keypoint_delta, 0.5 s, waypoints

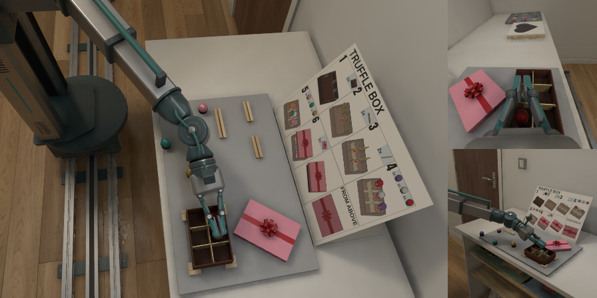R 60 754 198, 28 36 -89, -96 4 -29, 4. Camera 837, 8 88 47, 100 -9 0

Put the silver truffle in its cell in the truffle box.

R529459479441597552448595562
